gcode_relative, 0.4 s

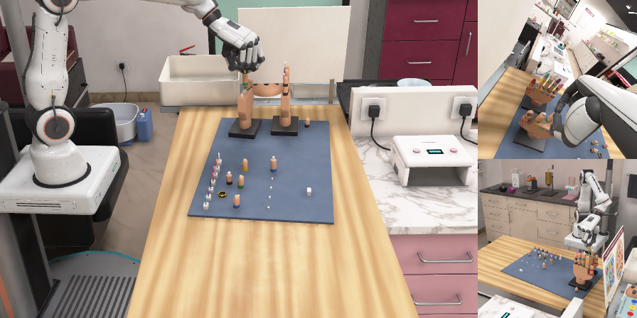R 600 292 210, 9 0 -100, 96 -26 8, 0, tips 25 55 154, 27 76 157, 9 64 89, -14 61 79, -31 60 72. Base. Camera 714 -1308 823, -8 86 -50, 100 8 -2

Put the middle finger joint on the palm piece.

G91 G1 X0.1 Y0.3 Z-12.8 A0.4 B-0.3 C-0.7 S0.0
